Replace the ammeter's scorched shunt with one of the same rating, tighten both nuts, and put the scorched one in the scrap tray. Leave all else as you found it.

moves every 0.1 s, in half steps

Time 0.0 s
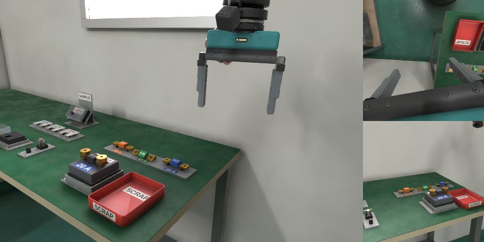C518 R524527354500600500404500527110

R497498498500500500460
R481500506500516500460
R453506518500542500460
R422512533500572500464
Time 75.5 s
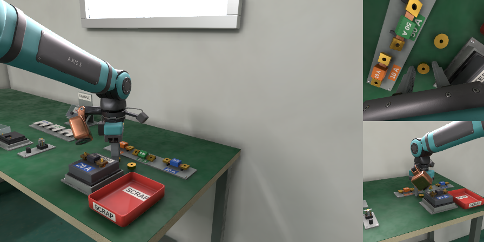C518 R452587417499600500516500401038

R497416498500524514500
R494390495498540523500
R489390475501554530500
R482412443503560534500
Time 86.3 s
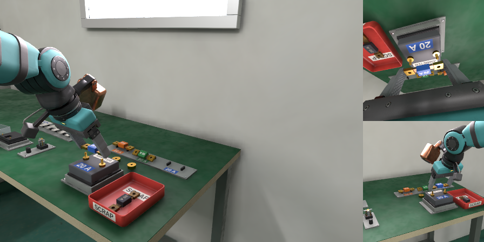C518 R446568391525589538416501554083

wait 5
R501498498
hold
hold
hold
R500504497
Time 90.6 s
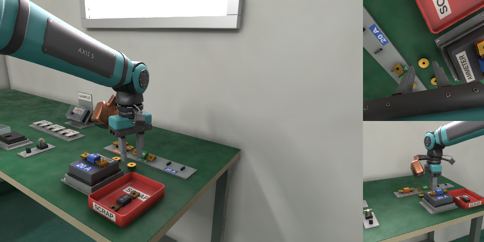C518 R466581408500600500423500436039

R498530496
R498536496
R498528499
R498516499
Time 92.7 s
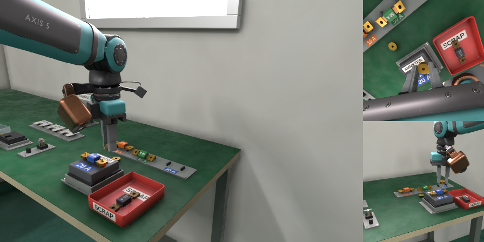C518 R455566390500600501566501425023

R477500466497452500500
hold
hold
hold
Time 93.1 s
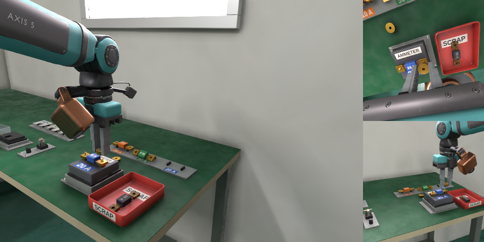C518 R452566386500600499581500441023

hold
R498508499
R498518499
R498524499
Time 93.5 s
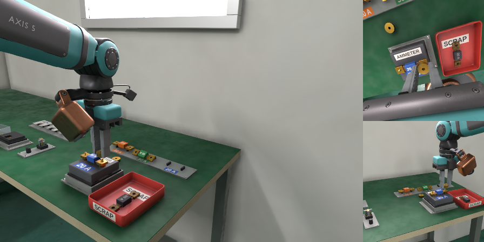C518 R452568386500600500580500441023

R500518497
R500510497
R500502497501508498500
R498500499500546500500
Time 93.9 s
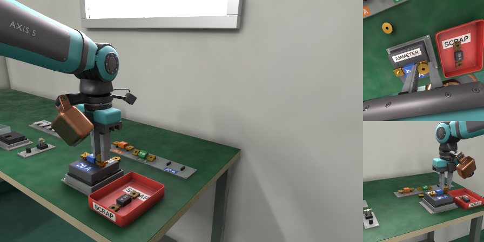C518 R452570386500600499579500438023

R498500499502590501500
R500500500502622501500
R500500500501632498500
R500500500500634500500
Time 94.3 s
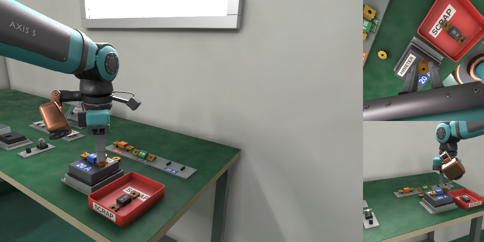C518 R452570386500600500517500401023

R500500500501632498500
R500500497503632500500
R500500497501632498500
R500500497500634500500
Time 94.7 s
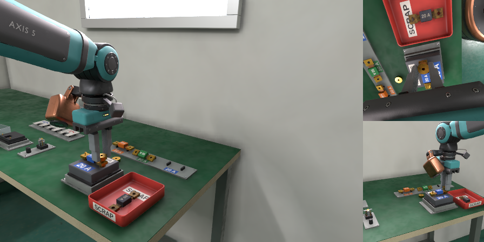C518 R452570386500600500439500421023

R500500497500634500500
R500500497501634498500
R500500497501632498500
R500500497500632500500
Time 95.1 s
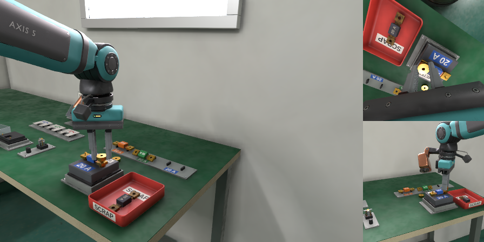C518 R452570386500600500402500483023

R500500497500634500500
R500500497501634498500
R500498497501634498500
R498498499500632500500
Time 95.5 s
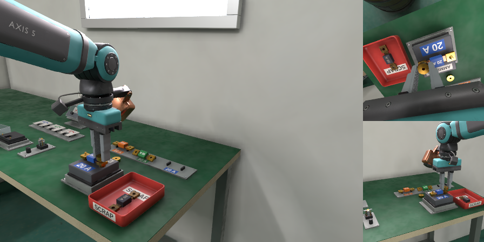C518 R452570386500600500428500570023

R498498499500634500500
R498498499500632500500
R500498497500632500500
R500498497500632500500
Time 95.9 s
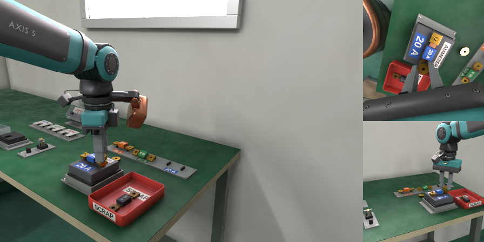C518 R452570386500600500504500600023

R500498497500632500500
R498498499500632500500
R498498499500632500500
R498498499500632500500
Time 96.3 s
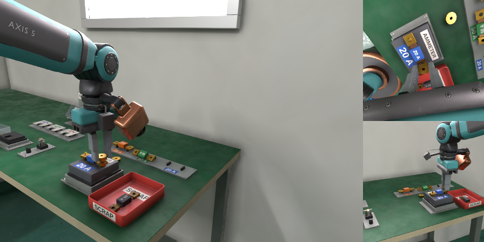C518 R452570386500600500577500564023

R498498499500624500500
R498498499500592500500
R498498499500554500500
R498498499500522500500
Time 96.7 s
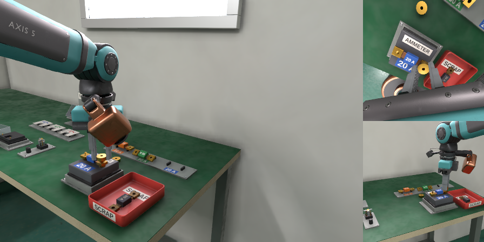C518 R452570386500600500599500516023

hold
hold
hold
R498498499500500500511
hold
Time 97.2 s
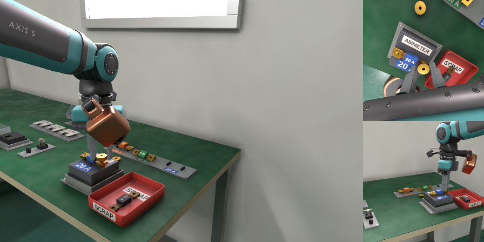C518 R452570386500600500599500515034

hold
hold
R500496497500476500500
R500496497500432500500
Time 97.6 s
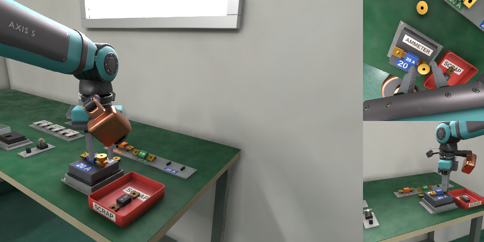C518 R452570386500600500597500523034

R501498498500392500500
R501498498500372500500
R498498499500368500500
R498496499500368500500
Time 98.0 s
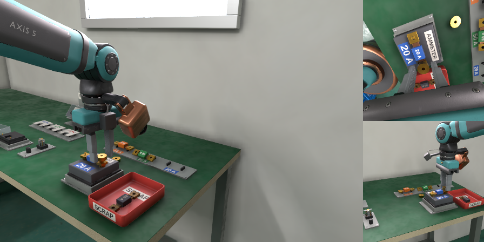C518 R452570386500600499552500585034

R498498499500368500500
R500498497500368500500
R500498497502368501500
R500498497502368501500
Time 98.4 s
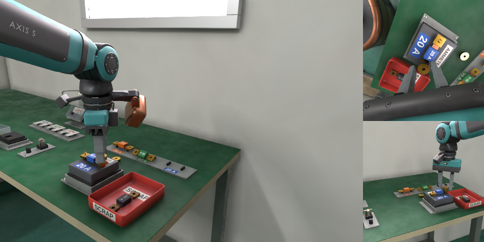C518 R452570386500600499472500596034

R498498499502368501500
R498498499500368500500
R498496499500368500500
R501496498500368500500
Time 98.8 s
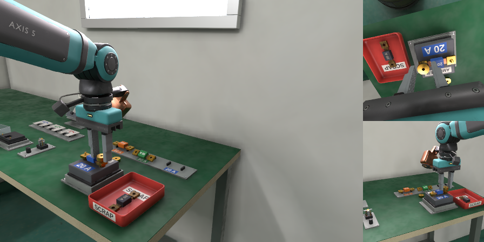C518 R452570386500600499415500552034

R501498498502368501500
R500498497502368501500
R498498499502370501500
R498496499500370500500
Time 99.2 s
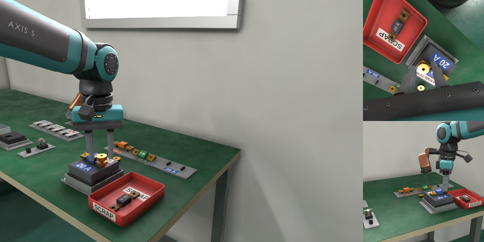C518 R452570386500600500407500462034

R498498499500368500500
R500498497500368500500
R500498497500368500500
R500498497500368500500
